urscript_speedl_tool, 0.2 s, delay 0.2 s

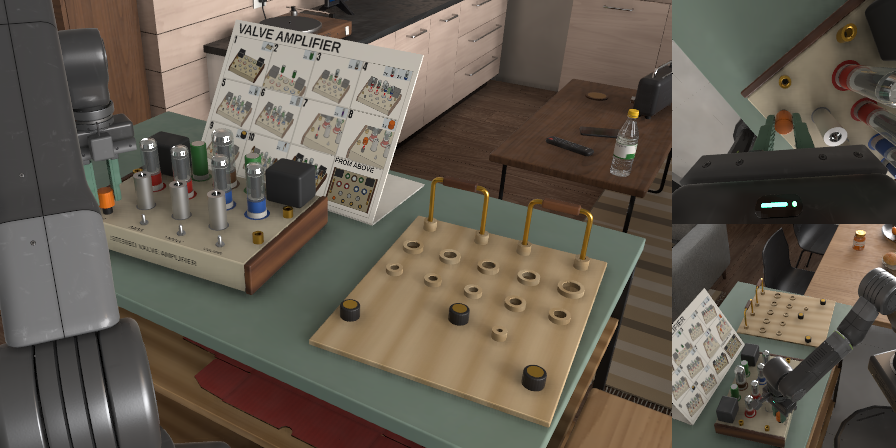R -365 522 1008, 1 100 0, 86 0 52, 24. Base. Camera 610, 0 49 87, 100 -1 0

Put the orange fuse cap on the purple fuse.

speedl(in_tool([0.000, 0.000, 0.000, -0.02, -0.02, 2.02]), a=5)
rq_move(214)
set_base([0.000, 0.000, 0.00])
